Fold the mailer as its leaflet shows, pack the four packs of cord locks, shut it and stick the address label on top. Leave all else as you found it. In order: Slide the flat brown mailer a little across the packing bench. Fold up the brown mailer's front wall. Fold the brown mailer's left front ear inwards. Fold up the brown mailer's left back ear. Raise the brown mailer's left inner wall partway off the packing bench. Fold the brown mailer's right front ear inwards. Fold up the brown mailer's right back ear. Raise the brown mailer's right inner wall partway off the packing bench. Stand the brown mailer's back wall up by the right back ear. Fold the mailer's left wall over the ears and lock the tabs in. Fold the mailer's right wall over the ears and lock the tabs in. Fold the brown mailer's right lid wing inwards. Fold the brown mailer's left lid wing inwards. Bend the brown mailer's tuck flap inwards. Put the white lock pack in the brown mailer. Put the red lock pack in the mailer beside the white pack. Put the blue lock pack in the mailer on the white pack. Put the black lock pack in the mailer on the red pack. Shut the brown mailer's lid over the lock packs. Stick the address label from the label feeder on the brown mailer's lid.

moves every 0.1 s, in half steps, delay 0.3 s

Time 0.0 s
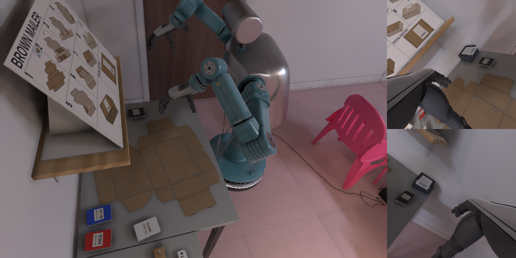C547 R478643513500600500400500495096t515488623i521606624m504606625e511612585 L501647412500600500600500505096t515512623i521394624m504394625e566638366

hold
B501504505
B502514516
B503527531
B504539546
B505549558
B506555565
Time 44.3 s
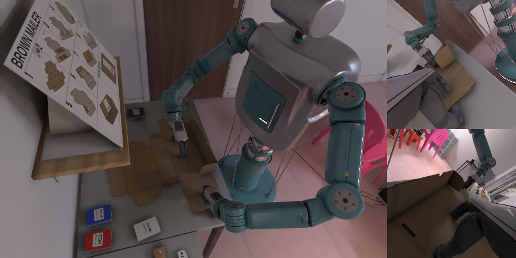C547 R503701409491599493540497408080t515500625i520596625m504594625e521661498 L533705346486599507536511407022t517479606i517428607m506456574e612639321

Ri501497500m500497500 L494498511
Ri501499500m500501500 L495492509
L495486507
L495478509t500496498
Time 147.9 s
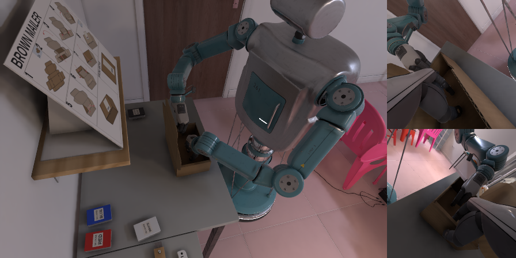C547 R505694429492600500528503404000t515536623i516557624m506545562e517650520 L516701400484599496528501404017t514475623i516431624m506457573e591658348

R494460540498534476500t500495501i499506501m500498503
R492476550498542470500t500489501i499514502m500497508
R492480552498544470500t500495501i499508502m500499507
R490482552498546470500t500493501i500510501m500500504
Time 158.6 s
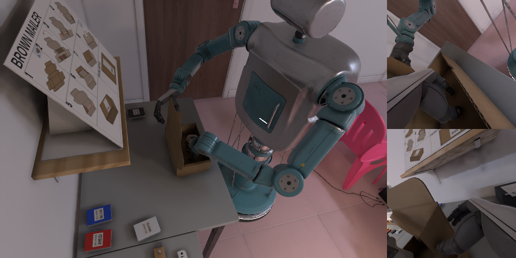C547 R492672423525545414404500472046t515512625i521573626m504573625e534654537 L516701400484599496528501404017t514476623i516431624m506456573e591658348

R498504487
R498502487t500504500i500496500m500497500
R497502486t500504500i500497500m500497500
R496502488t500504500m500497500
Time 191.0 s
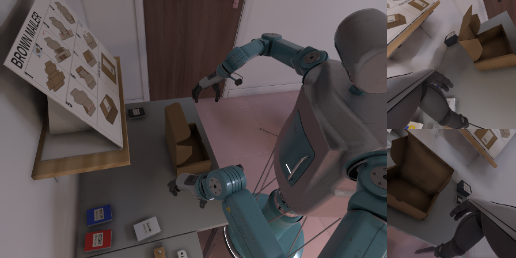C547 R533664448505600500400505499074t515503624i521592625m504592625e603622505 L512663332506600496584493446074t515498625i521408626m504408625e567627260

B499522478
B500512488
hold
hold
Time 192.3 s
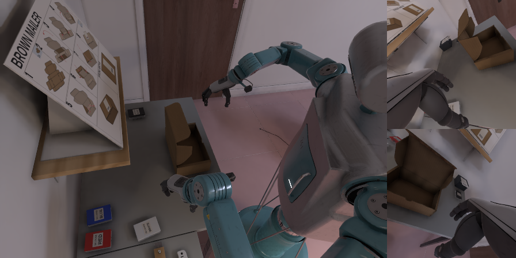C547 R542664443505600499401505511074t515503624i521592625m504592625e621622487 L507663330506600495576493436074t515498625i521408626m504408625e550627250

R499550498e497562499 L500550500e498574507
R502544499e497556499 L502544499e498568505
R502532499e496550501 L502532499e494560507
R502514499501500502500e496538501 L501514502501500502500e494544507
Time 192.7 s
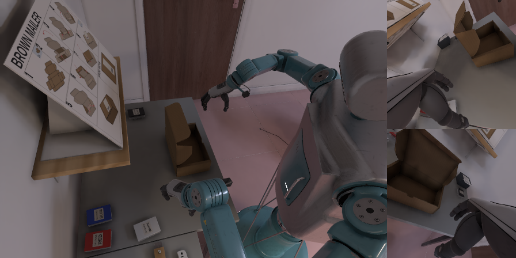C547 R542672443506600499401506511074t515503624i521592625m504592625e620633487 L507671330506600495576492436074t515498625i521408626m504408625e549640252

Le498520505
L502498499
hold
hold
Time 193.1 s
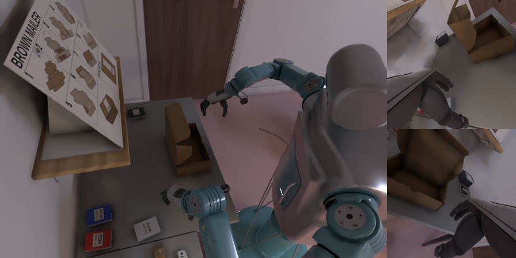C547 R542679443505600499401505511074t515503624i521592625m504592625e619643487 L507678330506600495576493436074t515498625i521408626m504408625e548653253

R473490519500484500500 L457502488492518514500t500501500
R449478534500468500500 L416504476484536527500
R437472543500462500500 L401516469483542534500
R438474540500462500500 L408534470484540532500
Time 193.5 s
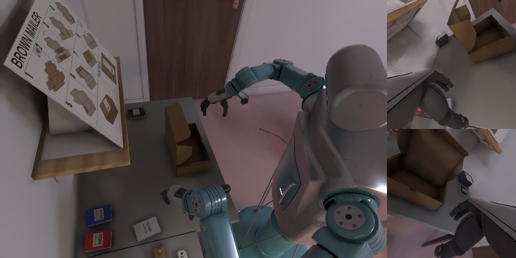C547 R542679443505600499401505511074t515503624i521592625m504592625e620643487 L507678330505600495576493436074t515498625i521408626m504408625e549653253

R440472539500462500500 L427548476488532526500
R438474540500462500500 L449554485492522518500
R439474542501462502500 L476544492495512510500
R439474542503462501500 L492526496
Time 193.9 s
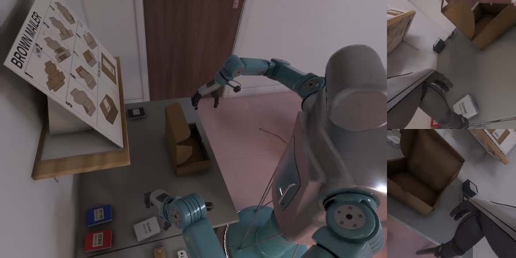C547 R531673451505600500401505486074t515503624i521592625m504592625e614643486 L488681324482597486557499418075t515498625i521408626m504408625e548651253

R439474544503464501500 L500510500
R444476538500466500500
R464484524500478500500
hold
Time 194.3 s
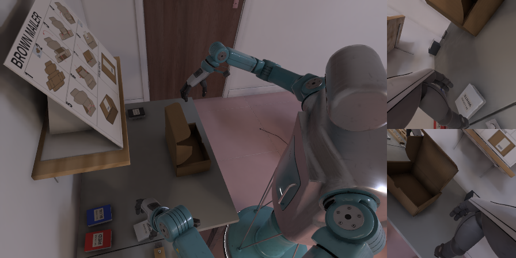C547 R517668460505600502409505459074t515503624i521592625m504592625e601644483 L480690322472595485548500412075t515498625i521408626m504408625e549654253

L502500499
R503502501503500501500
hold
hold
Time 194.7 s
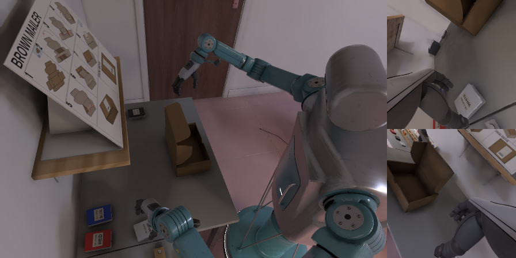C547 R509664465505600502417505445074t515503624i521592625m504592625e591641479 L480690322472595485548500412075t515498625i521408626m504408625e549654253

R500500500
hold
L500514500500502500500
L502538499500506500500
L504550499
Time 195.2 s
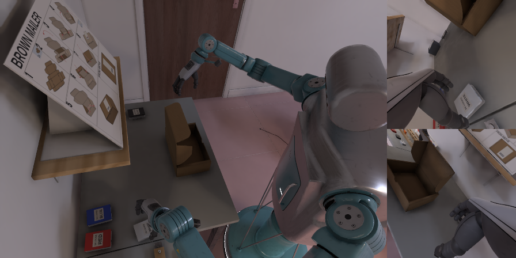C547 R510664465504600503417505445074t515503624i521592625m504592625e592641479 L481691322472595485548500412075t515498625i521408626m504408625e549654253

L502542499t500497500i500502500m500502500
L500526500t500499500
Li500501500m500501500
Lt500495500i500503500m500502500
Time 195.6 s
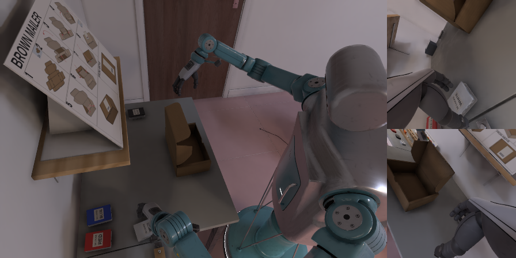C547 R510664465504600503417505445074t515503624i521592625m504592625e592641479 L481698322472595485546500411075t515498625i521408626m504408625e551656253

L501500502t500501500i500499500m500501500
Lt500497500i500503500m500502500
Lt500500499i500502500m500502500
Lt500497500i500504500m500505500
Lt500496500i500504500m500505500
Lt500499500i500499500m500501500
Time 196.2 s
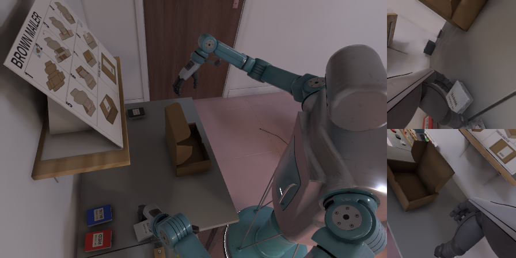C547 R510664465504600503417505445074t515503624i521592625m504592625e592641479 L481700322472595485546500411070t515496625i521411626m504411625e551657254

Lt500495500i500502500m500501500
Lt500499500m500502500
Lt500499500i500501500m500501500
Lt500495500i500503500m500503500
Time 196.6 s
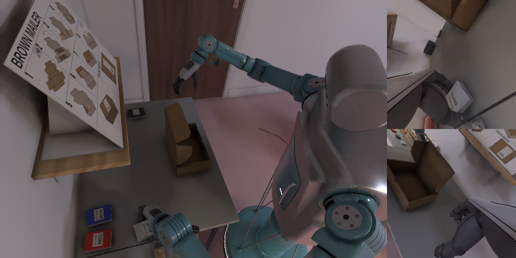C547 R510664465504600503417505445074t515503624i521592625m504592625e592641479 L481700322472595485546500411061t515491624i521415626m504415625e551657254

Lt500499500i500501500m500501500
Lt500495500i500504500m500502500
Li500504500m500505500
Lt500496500i500505500
Lt500501500i500501500m500501500
Lt500496500i500502500
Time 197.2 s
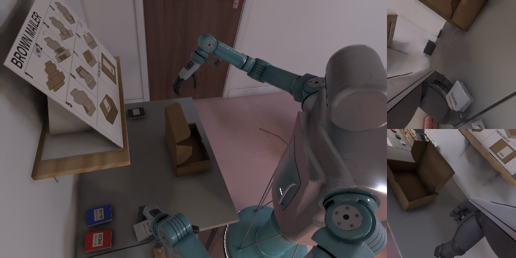C547 R510664465504600503417505445074t515503624i521592625m504592625e592641479 L481700322472595485546500411055t515488625i521418626m504418625e551657254

Lt500491499i500503499m500501499
Lt500489499i500506499m500503499
Lm500504499
Lt501490498i500507499m500506499
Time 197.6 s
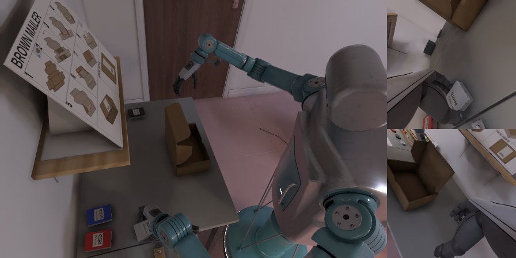C547 R510664465504600503417505445074t515503624i521592625m504592625e592641479 L481700322472595485546500411051t515486625i521421626m504420626e551657254

hold
Lt501490499
Lt500490499
hold
hold
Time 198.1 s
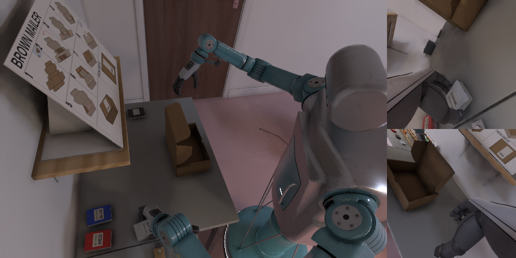C547 R510664465504600503417505445074t515503624i521592625m504592625e592641479 L481700322472595485546500411048t515484624i521422625m504420625e551657254

L500492500
L500478500
L500454500
L500428500
L499432498
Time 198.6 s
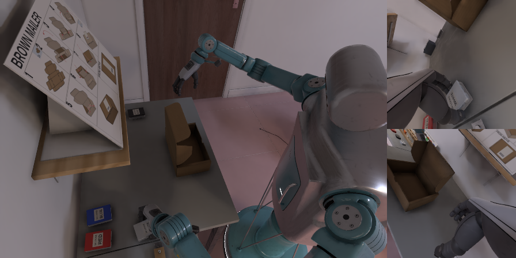C547 R510664465504600503417505445074t515503624i521592625m504592625e592642479 L481700322472595485546500411048t515485624i521422625m504421625e551657254

L499464498
L500490500
hold
hold
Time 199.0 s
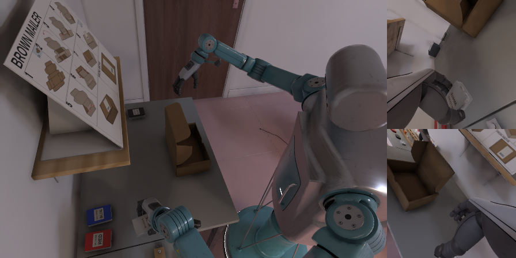C547 R510664465504600503417505445074t515503624i521592625m504592625e592641479 L481688322472595485546500411048t515485624i521422625m504421625e549653253

hold
L528478524500504500500
L559456549500506500500
L575454564500508500500
